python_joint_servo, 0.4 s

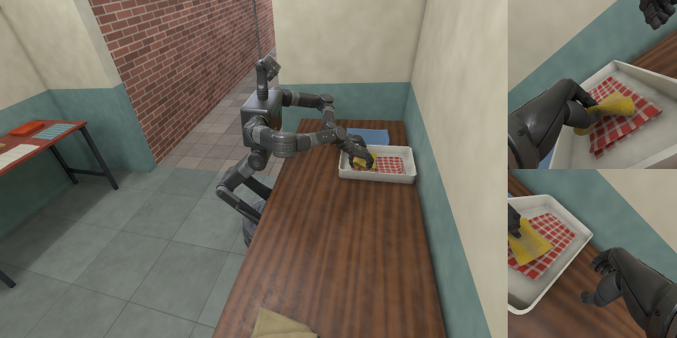R joints 116 49 -119 108 61 -48 66, 553 -197 141, 8 5 -100, 99 14 9, 53, tips 15 13 124, 21 81 126, 4 81 125, -13 81 121, -28 83 109. L joints 76 27 -92 108 6 -73 91, 557 11 76, 45 -11 -89, -89 8 -46, 7, tips 15 -33 126, 22 -53 127, 4 -55 127, -12 -52 121, -27 -49 110. Torso joints 251. Base. Camera 502 -1388 986, -33 75 -58, 94 31 -13
right.servo_j([2.033, 0.862, -2.081, 1.892, 1.073, -0.836, 1.160])
right.gripper.move(0.053)
right.move_thumb(0.015, 0.013, 0.124)
right.move_index(0.021, 0.081, 0.126)
right.move_middle(0.004, 0.081, 0.125)
right.move_ring(-0.013, 0.081, 0.121)
right.move_little(-0.028, 0.083, 0.109)
left.servo_j([1.321, 0.463, -1.604, 1.882, 0.108, -1.281, 1.585])
left.gripper.move(0.007)
left.move_thumb(0.015, -0.033, 0.126)
left.move_index(0.022, -0.053, 0.127)
left.move_middle(0.004, -0.055, 0.127)
left.move_ring(-0.012, -0.052, 0.121)
left.move_little(-0.027, -0.049, 0.110)
torso.move(0.251)
base.move(0.000, 0.000, 0.000)

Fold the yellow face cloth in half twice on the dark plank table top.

right.move_middle(0.004, 0.080, 0.125)
right.move_ring(-0.013, 0.080, 0.121)
right.move_little(-0.027, 0.083, 0.109)
left.servo_j([1.250, 0.459, -1.648, 1.918, -0.032, -1.335, 1.625])
left.gripper.move(0.000)
left.move_thumb(0.016, -0.048, 0.122)
left.move_index(0.021, -0.044, 0.124)
left.move_middle(0.005, -0.050, 0.124)
left.move_little(-0.027, -0.049, 0.109)
